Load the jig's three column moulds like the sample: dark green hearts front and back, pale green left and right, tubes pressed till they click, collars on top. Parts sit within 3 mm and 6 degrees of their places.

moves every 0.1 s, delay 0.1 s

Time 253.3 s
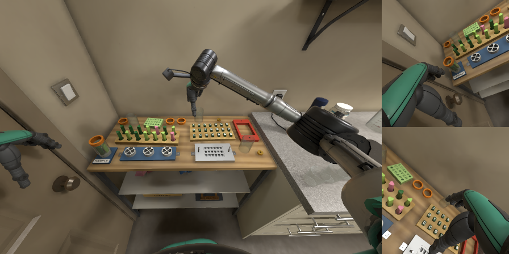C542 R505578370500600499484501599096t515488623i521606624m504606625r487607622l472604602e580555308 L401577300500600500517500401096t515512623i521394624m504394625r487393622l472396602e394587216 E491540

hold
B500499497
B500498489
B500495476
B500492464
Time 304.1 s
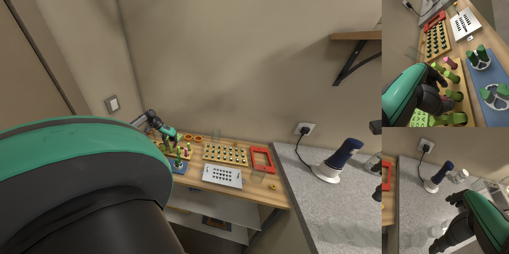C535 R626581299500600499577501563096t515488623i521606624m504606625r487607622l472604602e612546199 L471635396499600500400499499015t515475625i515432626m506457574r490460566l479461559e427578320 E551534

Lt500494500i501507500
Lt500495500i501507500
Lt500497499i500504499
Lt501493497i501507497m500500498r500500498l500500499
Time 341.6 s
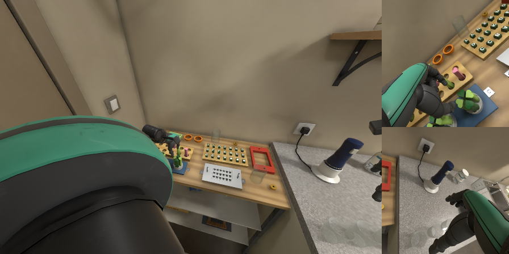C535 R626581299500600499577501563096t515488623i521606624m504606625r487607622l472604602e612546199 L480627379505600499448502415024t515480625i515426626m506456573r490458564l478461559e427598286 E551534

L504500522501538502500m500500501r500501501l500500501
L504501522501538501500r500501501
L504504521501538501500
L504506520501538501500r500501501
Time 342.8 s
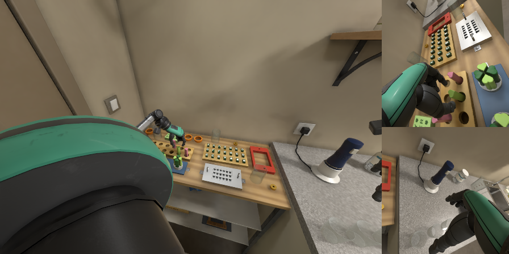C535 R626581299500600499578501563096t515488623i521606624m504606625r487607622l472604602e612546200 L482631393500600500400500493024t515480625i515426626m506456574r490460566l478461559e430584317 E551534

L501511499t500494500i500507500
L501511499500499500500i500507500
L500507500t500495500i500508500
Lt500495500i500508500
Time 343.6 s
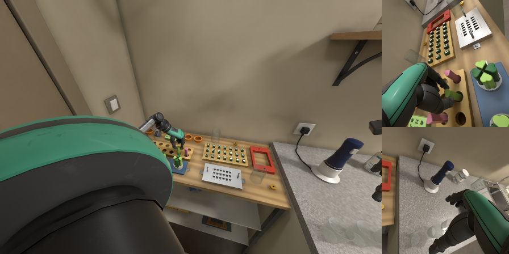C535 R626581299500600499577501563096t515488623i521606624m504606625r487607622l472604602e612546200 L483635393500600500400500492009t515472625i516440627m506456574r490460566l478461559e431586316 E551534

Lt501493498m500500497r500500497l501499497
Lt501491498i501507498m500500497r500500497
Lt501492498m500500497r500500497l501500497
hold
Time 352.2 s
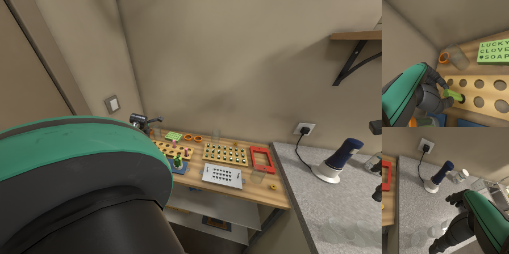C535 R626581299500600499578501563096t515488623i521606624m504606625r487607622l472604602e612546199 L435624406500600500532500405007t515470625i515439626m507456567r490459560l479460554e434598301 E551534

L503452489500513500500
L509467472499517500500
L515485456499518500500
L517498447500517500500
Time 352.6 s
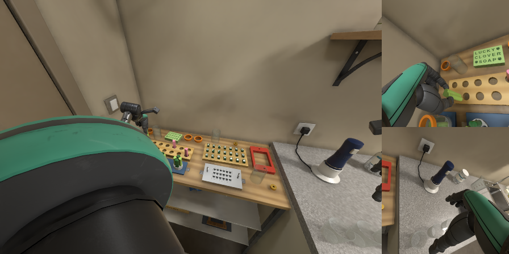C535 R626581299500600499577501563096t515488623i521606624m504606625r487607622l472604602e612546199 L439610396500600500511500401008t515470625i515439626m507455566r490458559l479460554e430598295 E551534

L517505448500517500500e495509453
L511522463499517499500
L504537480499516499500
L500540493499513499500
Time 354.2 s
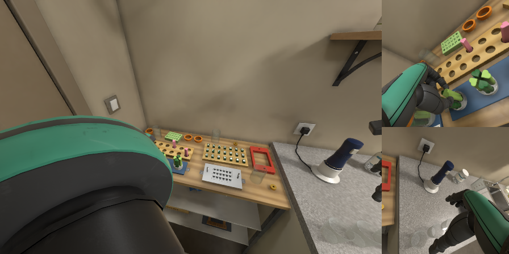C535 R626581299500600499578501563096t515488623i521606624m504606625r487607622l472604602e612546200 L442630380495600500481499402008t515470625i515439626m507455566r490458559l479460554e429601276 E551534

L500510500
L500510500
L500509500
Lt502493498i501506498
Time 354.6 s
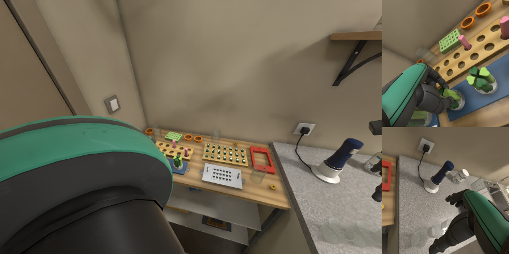C535 R626581299500600499578501563096t515488623i521606624m504606625r487607622l472604602e612546199 L442634380495600500481499402008t515470625i515439626m507455566r490458559l479460554e430602275 E551534

hold
L500500499
hold
L500500500t500495499i500505499
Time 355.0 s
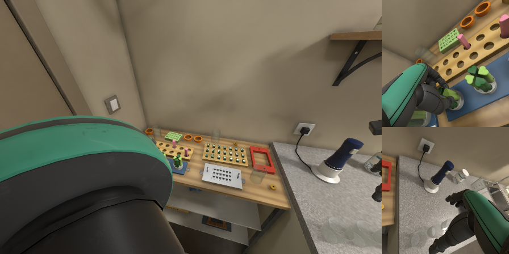C535 R626581299500600499577501563096t515488623i521606624m504606625r487607622l472604602e612546200 L442634380495600500481499402008t516470624i516439625m507455566r490458559l479460554e430602274 E551534

Lt500498500i500502500
L500499500t500501500i500499500
L500499500t500501500i500499500
Lt500502500i500498500
L500499500t500502500i500498500
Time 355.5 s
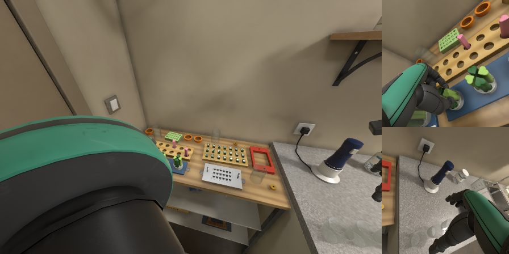C535 R626581299500600499577501563096t515488623i521606624m504606625r487607622l472604602e612546200 L442634380495600500481499402010t516471625i515437626m507455566r490458559l479460554e430602274 E551534

L500497500t500505500i500494500m500500501r500500501l500500501
L500490500t500510500i500489500m500501503r500500502l500500502
L500483501500499500500t500515500i500484500m500501505
L499478509500498500500t500517500i500483500m499500505r500500502l500500502
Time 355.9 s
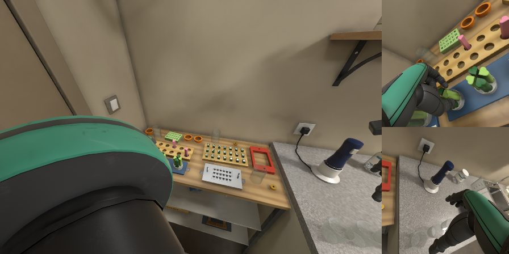C535 R626581299500600499577501563096t515488623i521606624m504606625r487607622l472604602e612546200 L442632380495600500481499402022t516479625i515428626m507456568r490458561l478460555e430602275 E551534

L499477519500496500500t500518500i500483500m499500504r500500502
L498483537500492499500t500511500m500500503r500500502l500500502
L498491552500488498500r500500502
L497497559500486498500m500500501r500500502l500500502
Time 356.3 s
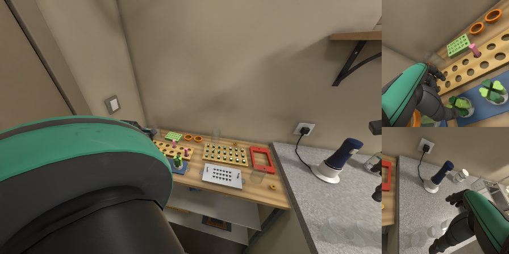C534 R626581299500600499577501563096t515488623i521606624m504606625r487607622l472604602e612546200 L441624391496600500489499401050t516498625i515409626m506456573r490458563l478460557e430600291 E551534

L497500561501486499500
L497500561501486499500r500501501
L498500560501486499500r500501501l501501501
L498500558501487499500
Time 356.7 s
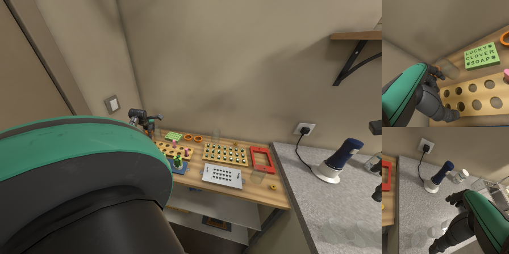C535 R626581299500600499578501563096t515488623i521606624m504606625r487607622l472604602e612546199 L440624416499600498509499400051t516498625i515408626m506456574r490459565l478460559e437593313 E551534

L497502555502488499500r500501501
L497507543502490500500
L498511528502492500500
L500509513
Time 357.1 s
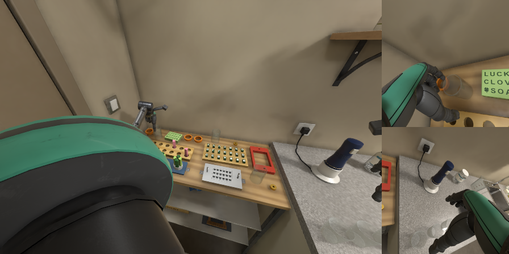C535 R626581299500600499578501563096t515488623i521606624m504606625r487607622l472604602e612546199 L439626436500600499525499403051t516498625i515408626m506456574r490460566l479461560e444582328 E551534

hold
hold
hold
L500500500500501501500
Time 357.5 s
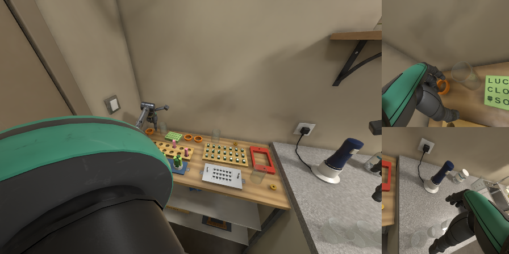C535 R626581299500600499578501563096t515488623i521606624m504606625r487607622l472604602e612546200 L439627438500600500527500404051t516498625i515408626m506456574r490460566l479461560e445581329 E551534

L503496503499509506500
L507492506498518512500
L511491510498526518500
L514495512500531521500
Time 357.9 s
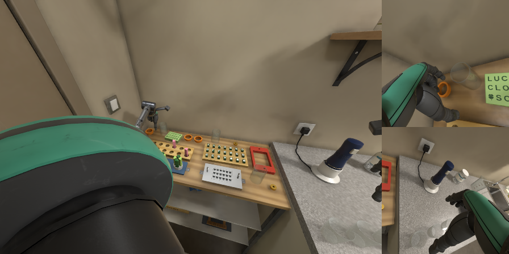C535 R626581299500600499578501563096t515488623i521606624m504606625r487607622l472604602e612546199 L440625439488599499511500401051t516498625i515408626m506456574r490460566l479461560e446578331 E551534

L516497513502533522500
L516501513505533521500
L515503513508532520500
L513507510509532519500
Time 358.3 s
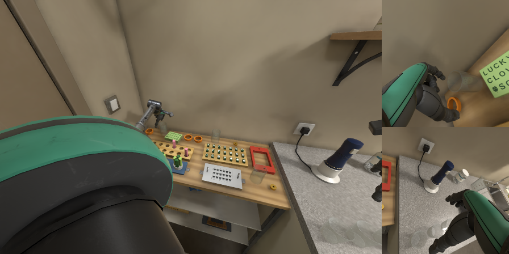C535 R626581299500600499577501563096t515488623i521606624m504606625r487607622l472604602e612546199 L445624446461591515464500407051t516498625i515408626m506456574r490460566l479461560e446577332 E551534

L510510507510529516500
L506511504510524512500
L502508501506514507500
hold
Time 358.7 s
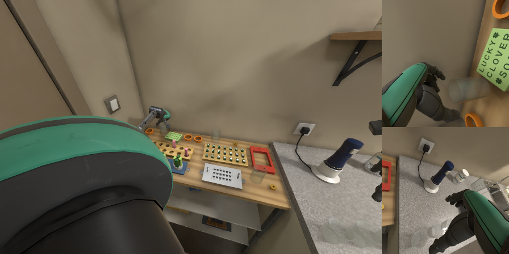C535 R626581299500600499577501563096t515488623i521606624m504606625r487607622l472604602e612546199 L449627450453577543432500427051t516498625i515408626m506456574r490460566l479461560e443579330 E551534

hold
hold
L501509499t500496500i500503500
L501517499500501500500
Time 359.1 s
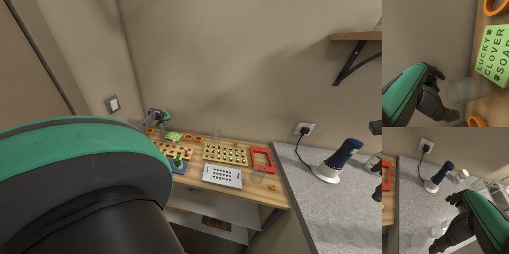C535 R626581299500600499577501563096t515488623i521606624m504606625r487607622l472604602e612546199 L448628450453577544431500428051t516498625i515408626m506456574r490460566l479461560e443579330 E551534

L500517500i500503500
L500510501t499497500i499503500
Lt499497500
L500501499t500497500i500503500
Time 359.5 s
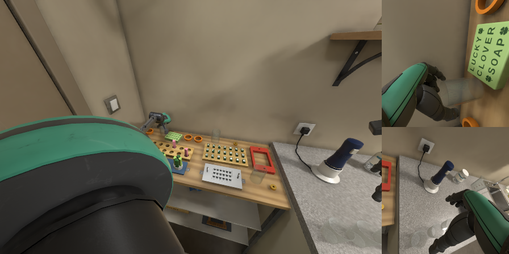C535 R626581299500600499578501563096t515488623i521606624m504606625r487607622l472604602e612546199 L449634450454577545430500428044t515494625i515413626m506456574r490460566l479461560e446580330 E551534

Lt500497500i500503500
Lt500497500
Lt500497500i500503500
hold
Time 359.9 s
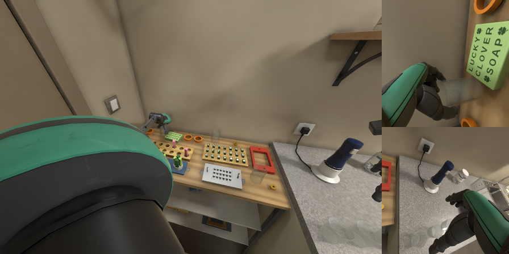C535 R626581299500600499578501563096t515488623i521606624m504606625r487607622l472604602e612546200 L449634450454577545430500428038t515490625i515416626m506456574r490460566l479461560e445580330 E551534

L500498500t500497500i500503500
L500496500i500498500
L500490500t501492499i501508499m500500499r500500499l500500499
L500482500t501481497i502520497m500500497r500500497l500500497
L500469500t502473495i503530494l501500497
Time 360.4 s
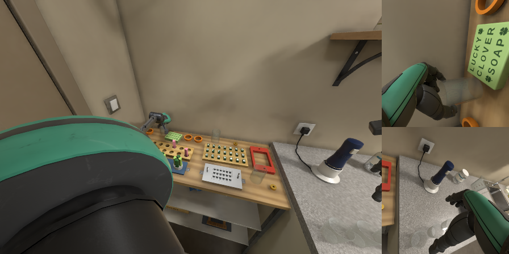C535 R626581299500600499577501563096t515488623i521606624m504606625r487607622l472604602e612546199 L449631450454577545430500428036t515487624i515417625m506456573r490460566l478461559e444580330 E551534

L499458498500501500500t501473495i502527495m500500497r500500497
L497451490500505499500t502470494i503530494m500500497r500500497l501499498
L496452479500509499500m500500497l501499498
L494466462499511500500m500500497r500500497l500500498e464505470
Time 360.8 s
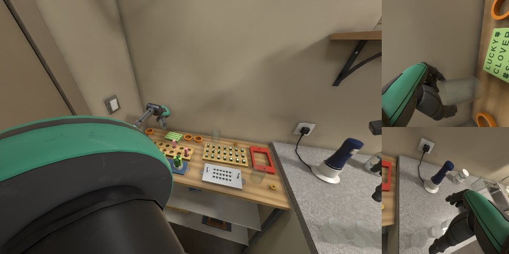C535 R626581299500600499577501563096t515488623i521606624m504606625r487607622l472604602e611546199 L448614447456577547427501432034t515487624i515419625m506456569r490460562l479460556e433576326 E551534

L491483448499511500500t502469493m500500497l500500498
L487495441499511500500m500500497r500499497l500500498
L486498440500511500500
L487499439500511500500m500500497r500499498l500499498
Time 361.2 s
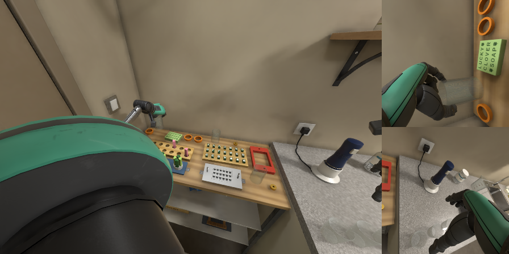C535 R626581299500600499577501563096t515488623i521606624m504606625r487607622l472604602e612546200 L445607427465577554417500445034t515487624i516419625m506456565r490460559l479460553e421584306 E551534

L488500439499510500500
L488501439499510500500
L488501440499511500500m500499499r500499499l500499499
L488502441500511500500
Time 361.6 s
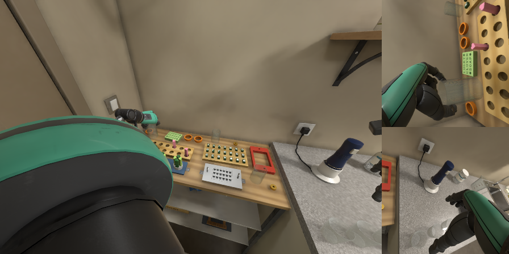C535 R626581299500600499577501563096t515488623i521606624m504606625r487607622l472604602e612546199 L441607402473576559409500458034t515487624i516419625m506456563r490459557l478459551e415588283 E551534

L489503445500510500500
L491508458499508500500r499498499
L494512473499506500500
L497511487
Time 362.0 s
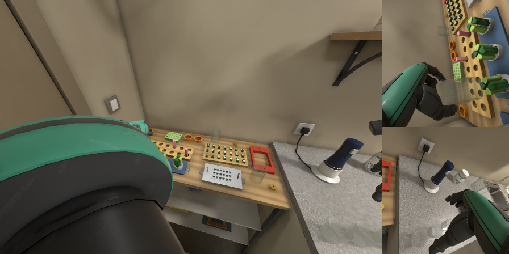C534 R626581299500600499577501563096t515488623i521606624m504606625r487607622l472604602e612546200 L438609382481576562404500470034t515487624i516419625m506455562r490457556l478458551e415589266 E551534

hold
hold
hold
L500502499500500499500
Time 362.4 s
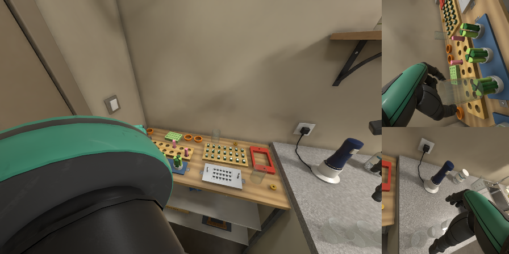C535 R626581299500600499577501563096t515488623i521606624m504606625r487607622l472604602e612546199 L437611380482576562404500472034t515487624i516419625m506455562r490457556l478458551e415589264 E551534

L499504499501501499500
L499507500t503470493
L500510501501500500500
L501512500
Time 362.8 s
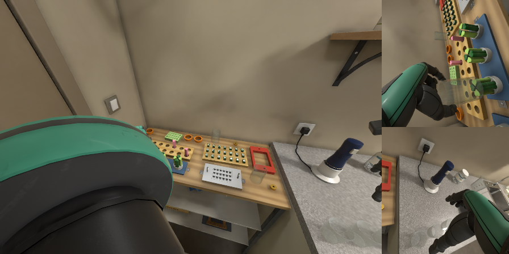C535 R626581299500600499577501563096t515488623i521606624m504606625r487607622l472604602e612546200 L437613380483576563404501473034t515487624i516419625m506455562r490457556l478458551e416590264 E551534

L500514500
L500517500
L500520500
L500519499
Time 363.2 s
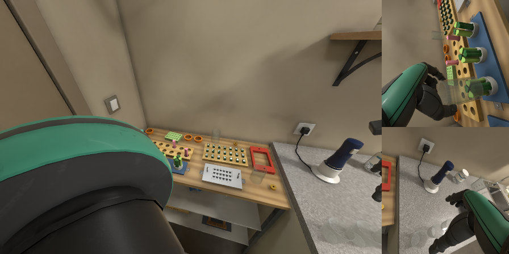C535 R626581299500600499578501563096t515488623i521606624m504606625r487607622l472604602e612546200 L437620380483576563404501472034t516487624i516419625m506455562r490457556l478458551e418592263 E551534

L500515499
L500508500
hold
L500500500
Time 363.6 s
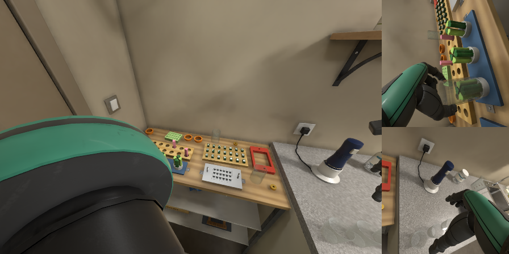C535 R626581299500600499578501563096t515488623i521606624m504606625r487607622l472604602e612546199 L437625380483576563404501472034t516487624i516419625m506455562r490457556l478458551e419593262 E551534

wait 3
L499501499
L499503499501500501500
L500506500
L501509500
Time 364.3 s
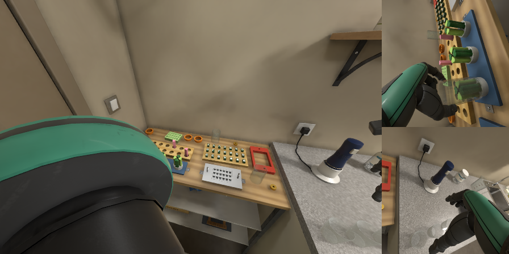C535 R626581299500600499577501563096t515488623i521606624m504606625r487607622l472604602e612546199 L437626380482575564404500473034t516487624i516419625m506455562r490457556l478458551e420593262 E551534

L500511500
L500511500
L500511500
L500511499
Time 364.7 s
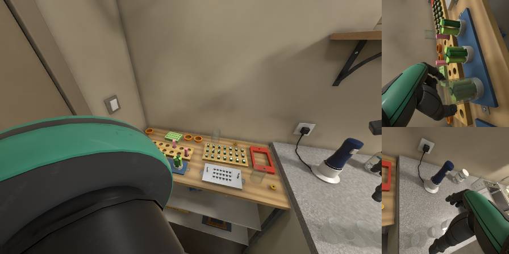C535 R626581299500600499577501563096t515488623i521606624m504606625r487607622l472604602e612546199 L437631380482575564404500473034t516486624i516419625m506455562r490457556l478458551e421594262 E551534

L500511499
L499513500t506470494
L499514500
Lt505470494
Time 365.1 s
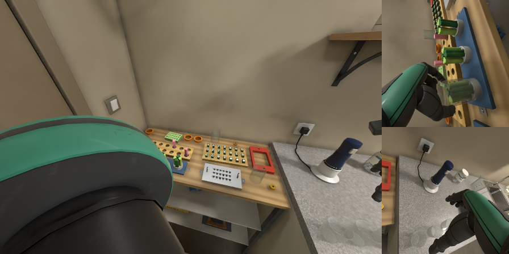C534 R626581300499600500577501563096t515488623i521606624m504606625r487607622l472604602e611546201 L437632381482574565404501472034t511486624i514419625m506455562r490457556l478458551e421595263 E551534

L498512501
L498505501
L498498501
L498496501498500500500
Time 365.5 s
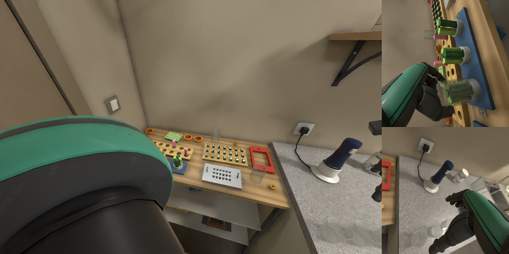C534 R626581299499600500578501563096t515488623i521606624m504606625r487607622l472604602e611546200 L437632380482574565404501472034t510486624i514419625m506455562r490457556l478458551e421594262 E551534

L498496501
L499496500
Lt501470493
hold
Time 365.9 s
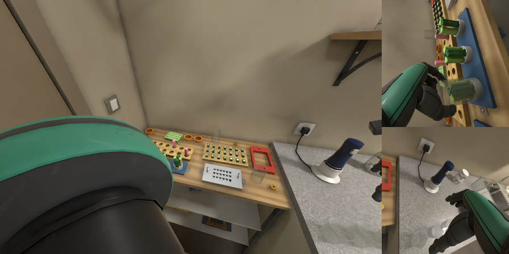C535 R626581299500600499578501563096t515488623i521606624m504606625r487607622l472604602e612546199 L437631380482575563404501472034t514487624i516419625m506455562r490457556l478458551e421594262 E551534

hold
L499495500
L499490500
L500487500
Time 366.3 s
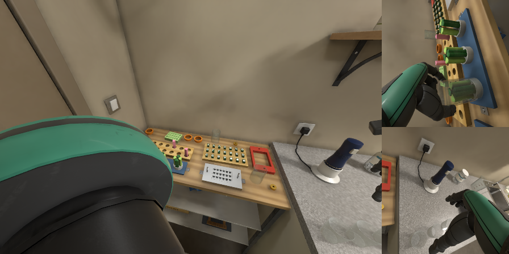C535 R626581299500600499577501563096t515488623i521606624m504606625r487607622l472604602e612546199 L437629380482575563404501472034t514486624i516419625m506455562r490457556l478458551e420593262 E551534

L500488500t500471493
L500492499
hold
L500500500
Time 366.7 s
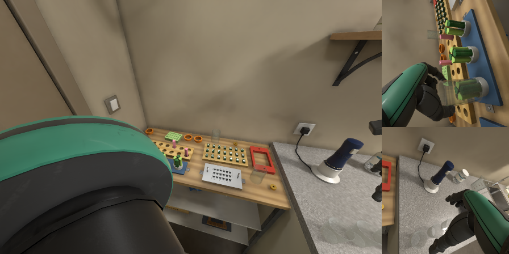C535 R626581299500600499577501563096t515488623i521606624m504606625r487607622l472604602e612546200 L437625380482575563404501472034t511486624i516419626m506455562r490457556l478458551e419592262 E551534

hold
hold
L500500500499500498500
L499501500499500495500
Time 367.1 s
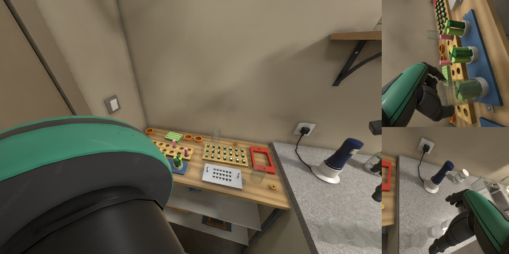C535 R626581299500600499577501563096t515488623i521606624m504606625r487607622l472604602e612546199 L437626380482575563404501472034t510486624i516419626m506455562r490457556l478458551e419592262 E551534

L499501500499500494500t504471494i502530493
L500501500
L500502500
L500505500
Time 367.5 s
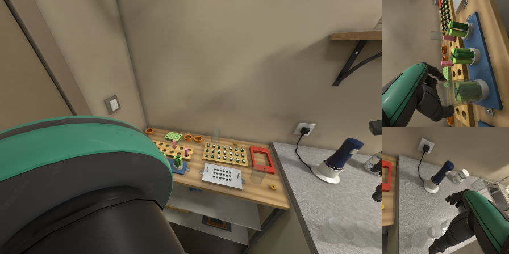C535 R626581299500600499577501563096t515488623i521606624m504606625r487607622l472604602e612546199 L437626380487577562404507472034t510486624i516419625m506455562r490457556l478458551e420593263 E551534

L500508499
L500511499
L500511500
L500511500t505470494
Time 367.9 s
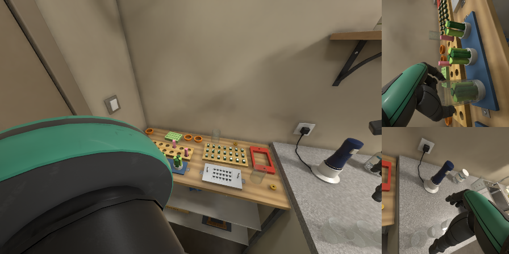C535 R626581299500600499578501563096t515488623i521606624m504606625r487607622l472604602e612546200 L437630380487577562404506472034t510486624i516419625m506455562r490457556l478458551e421594262 E551534

L500511500
L500510500
L500514500
L499518501t508471494
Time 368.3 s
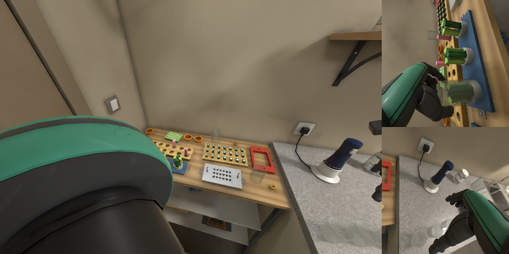C534 R626581300500600500578501563096t515488623i521606624m504606625r487607622l472604602e611546200 L437632381487576563404507472034t508486624i514419625m506455562r490457556l478458551e422595263 E551534

L499518501
hold
L498510502
L498501502
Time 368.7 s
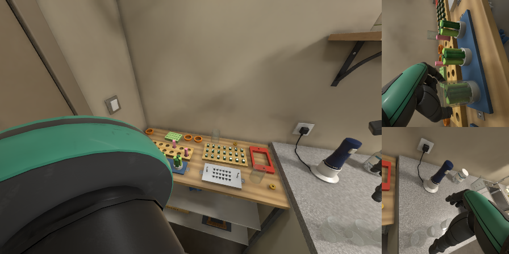C534 R626581300499600500577501563096t515488623i521606624m504606625r487607622l472604602e611546201 L437633381487576564404507472034t505487623i513420625m506455562r490457556l478458551e422595263 E551534

L498496502
L499495502
L499495501
Lt505470494
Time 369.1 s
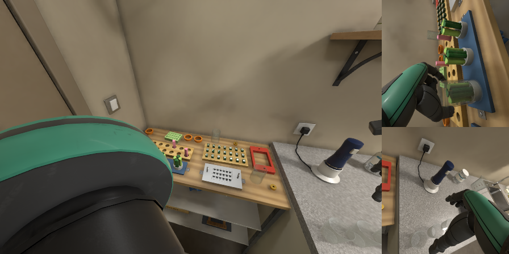C535 R626581299500600499578501563096t515488623i521606624m504606625r487607622l472604602e612546199 L437632380487577562404506472035t510487624i516420625m506455562r490457556l478458551e421594262 E551534

hold
hold
L500499500t502479497i501521497
L500500499t501494500i500506500
Lt500501500i500499500
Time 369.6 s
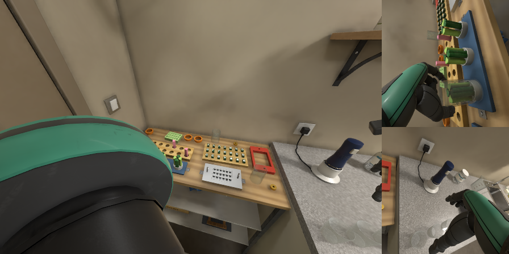C535 R626581299500600499577501563096t515488623i521606624m504606625r487607622l472604602e612546200 L437632380487577562404506473035t511487624i517419626m506455562r490457556l478458551e421594262 E551534

Lt500501500i500499500
Lt501502500i500499500
L500498500t501502500i500499500
L500488500t501507500i499495500m500501502r500501502l500501501
L501478499t502510500i499489500m500501506r500502504l500502504
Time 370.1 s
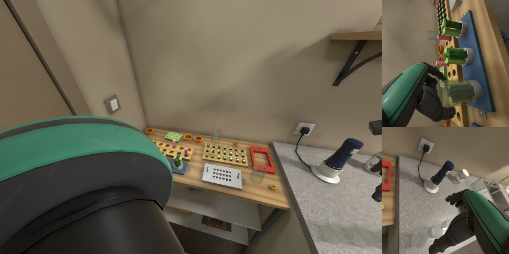C535 R626581299500600499577501563096t515488623i521606624m504606625r487607622l472604602e612546199 L437631380487577562404506472040t511490624i517416626m506455562r490457556l478458551e421594262 E551534

L509473498499500500500t503508500i499492500r501503505l501503504
L520473496497499499500t503504500m500500506r500501506l501501505
L538480493495498499500i499500500m500500506
L554489491493498498500m500500505r500500504l501500503e505506507
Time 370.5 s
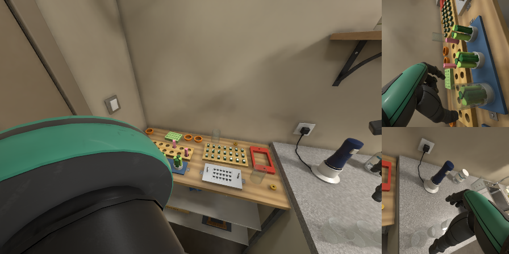C535 R626581299500600499578501563096t515488623i521606624m504606625r487607622l472604602e612546200 L443620379487579560404506471052t514499624i516407626m506456570r490459562l478461556e419592263 E551534

L562496490492497498500r500500502l500500502
L563498489492497498500r500500502l500500502
L563499488492497498500m500500501r500500501
L563498489492498497500
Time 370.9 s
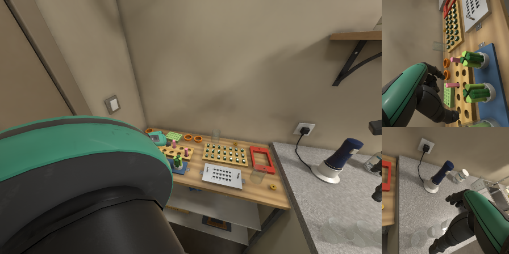C535 R626581299500600499578501563096t515488623i521606624m504606625r487607622l472604602e612546200 L468619374486585551406505467052t515499624i515407626m506456574r490459565l478461559e423597269 E551534

L563498489492498497500e522517525
L563499489492497497500
L563499489492497497500
L562499489493498497500
